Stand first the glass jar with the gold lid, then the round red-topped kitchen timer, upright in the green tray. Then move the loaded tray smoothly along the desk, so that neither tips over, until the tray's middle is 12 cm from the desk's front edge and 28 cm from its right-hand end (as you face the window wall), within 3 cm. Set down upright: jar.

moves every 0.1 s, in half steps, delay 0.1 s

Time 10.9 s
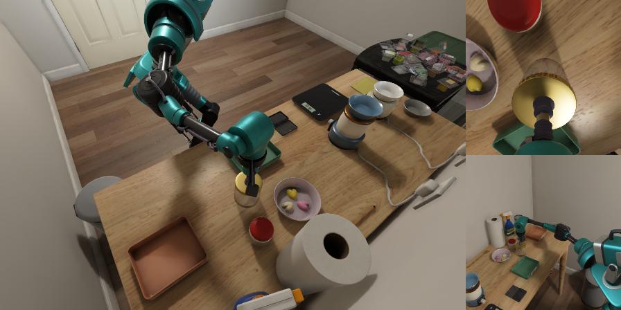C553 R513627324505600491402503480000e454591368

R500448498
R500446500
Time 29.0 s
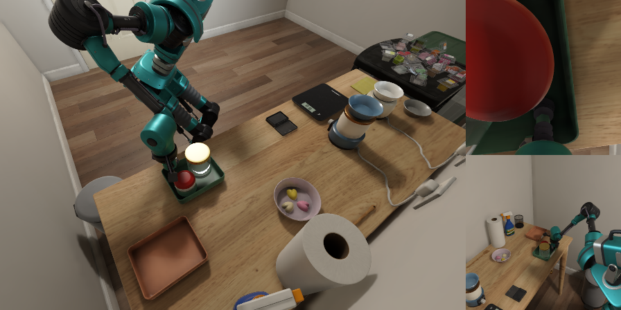C553 R456651341507599490420499440040e415554382

hold
hold
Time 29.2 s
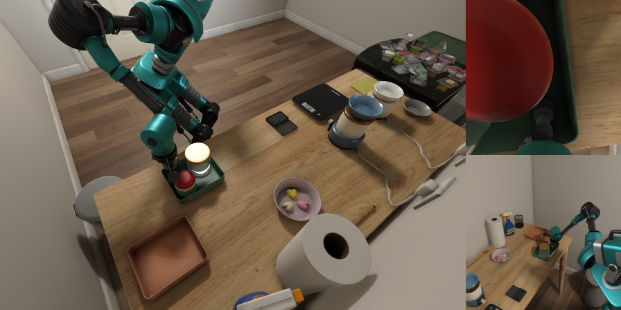C553 R455651341507599490420499440040e415554382

hold
R500496500
R500486500
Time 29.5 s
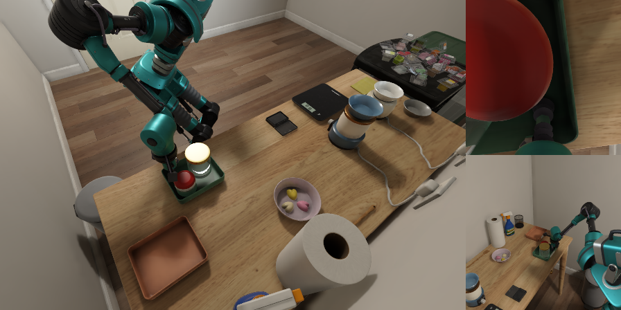C553 R455651341506599490420499440040e414554382

R498468502e483490515
R496446506
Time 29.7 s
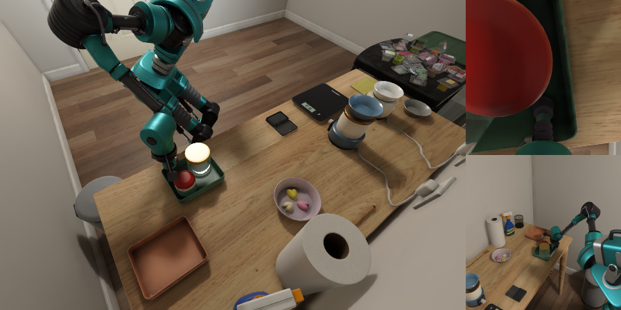C553 R455649341506599490420499440040e413553384

R493428510494500498500
R495416516484502495500
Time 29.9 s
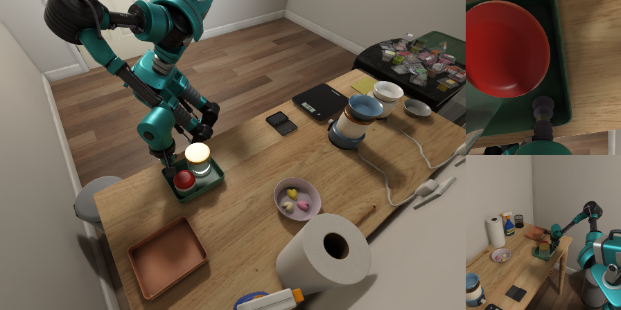C553 R455642342507599489420499440040e410549388

R495414518476502495500
R493418520472500494500e464458570
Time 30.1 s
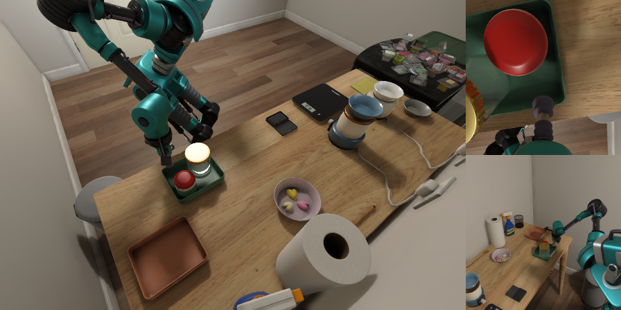C553 R454632344509598481420496441040e406543395

R493434518476500495500e460480562
R495454512482502495500e441530543
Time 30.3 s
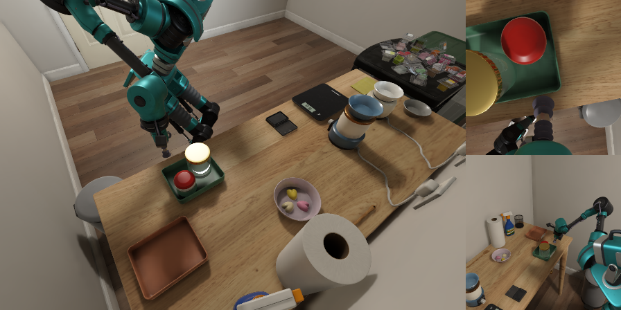C553 R453623346511595471420491441040e402540402

R498476506490502495500e439562520
R498492500496500498500e466542506
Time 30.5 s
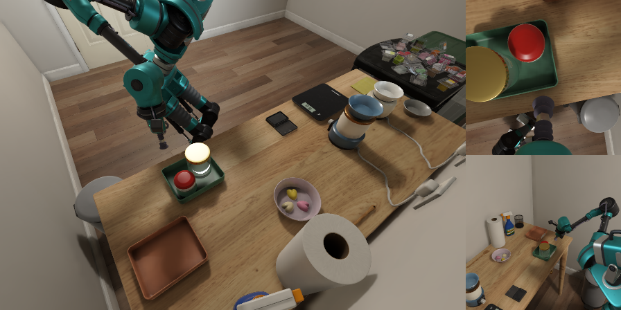C553 R453619347512593465419489442040e395547405

Re492512500
R502500500
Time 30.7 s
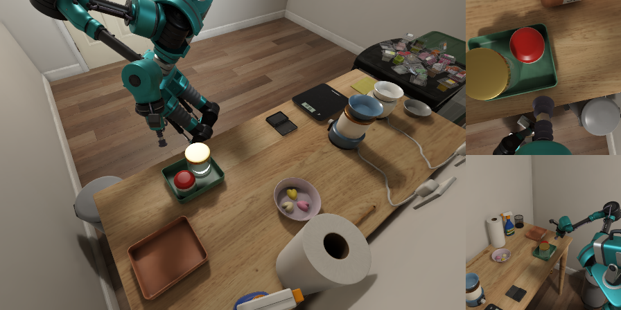C553 R453618347513593464419489442040e394548405

hold
hold
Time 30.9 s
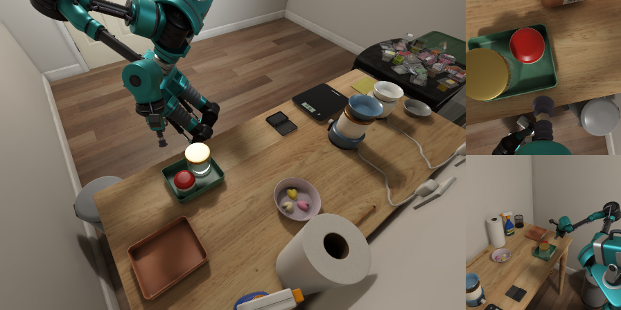C553 R453618347513593465419489442040e394548405

hold
hold
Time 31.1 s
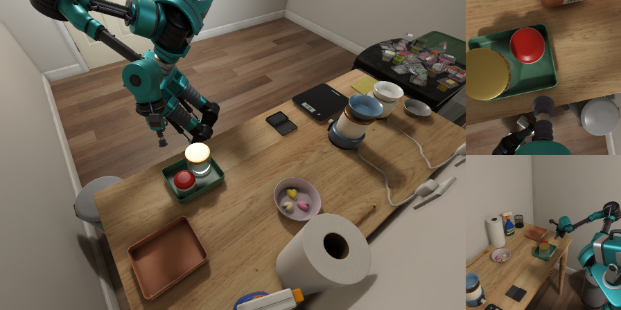C553 R453618347513593465419489442040e394548405

hold
hold
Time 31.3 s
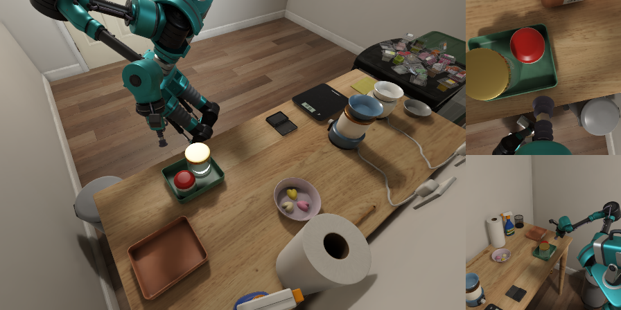C553 R453618347513593465419489442040e394548405

hold
hold
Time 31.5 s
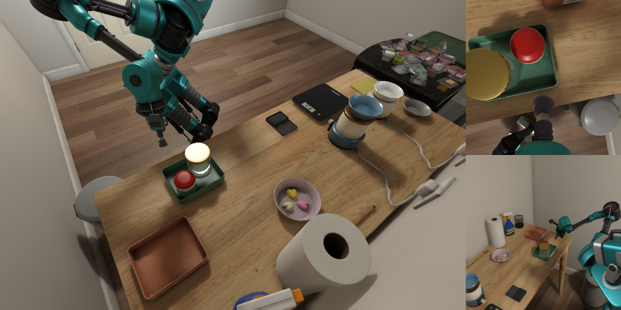C553 R453618347513593465419489442040e394548405

done
